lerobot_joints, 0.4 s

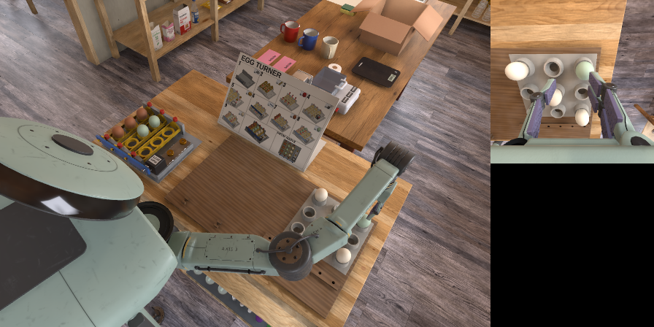R joints 60 104 -82 60 -81 104 -7, 780 -302 119, 0 1 -100, 16 -99 -1, 57. Torso joints 618. Base. Camera 144 -388 985, 44 41 -80, 73 -68 4
{"j1.pos": 59.7, "j2.pos": 104.4, "j3.pos": -81.8, "j4.pos": 59.7, "j5.pos": -81.0, "j6.pos": 104.2, "j7.pos": -7.0, "grip.pos": 47, "t1.pos": 618.2, "forward.pos": 0.0, "left.pos": 0.0, "turn_left.pos": 0.0}

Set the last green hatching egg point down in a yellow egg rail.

{"j1.pos": 57.7, "j2.pos": 102.5, "j3.pos": -83.9, "j4.pos": 53.7, "j5.pos": -83.4, "j6.pos": 102.0, "j7.pos": -11.9, "grip.pos": 47, "t1.pos": 618.2, "forward.pos": -0.1, "left.pos": -0.1, "turn_left.pos": 0.0}
